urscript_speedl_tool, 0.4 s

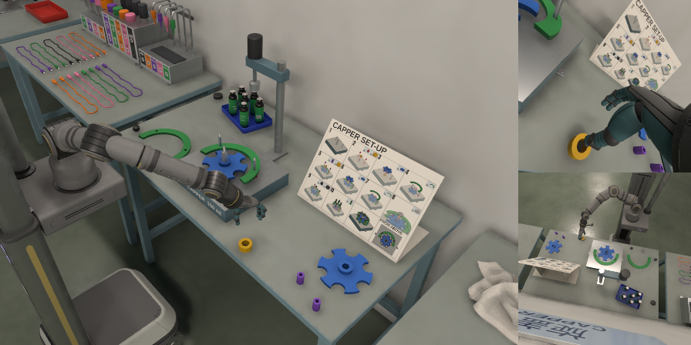R -24 987 978, 0 100 0, 91 0 40, 59, tips 13 5 105, 19 76 105, 5 76 105. Base. Camera 1082, 1 63 77, 100 -1 0

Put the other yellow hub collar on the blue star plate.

speedl(in_tool([-0.036, -0.026, 0.087, -0.01, 0.00, 0.03]), a=5)
rq_move(85)
set_thumb([0.000, 0.015, 0.002])
set_index([0.001, -0.011, 0.001])
set_middle([0.000, -0.007, 0.000])
set_base([0.000, 0.000, 0.000])
